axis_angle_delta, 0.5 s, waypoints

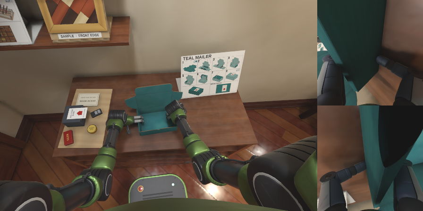R 539 -150 4, 21 23 -95, -12 97 21, 3, tips 0 -14 124, 12 6 129, -12 6 130. L 524 62 19, 20 -69 -70, 9 72 -68, 18, tips 0 22 127, 12 -14 131, -12 -13 131. Base. Camera 100 -8 960, 49 -6 -87, -11 -99 0

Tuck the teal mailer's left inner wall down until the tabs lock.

right position: 0.0 -0.1 -0.1; rotation: -0.52 -0.85 -0.08 0.7; gripper: 0.0; thumb: 0.0 1.3 -1.0; index: 0.0 -0.6 0.0; middle: 0.0 -1.1 -0.8
left position: 0.0 0.0 -1.2; rotation: -1.00 -0.04 -0.04 0.5; gripper: 0.0; thumb: 0.0 -1.8 -1.0; index: 0.0 1.4 -0.8; middle: 0.0 1.6 -0.9
base: 0.0 0.0 0.0
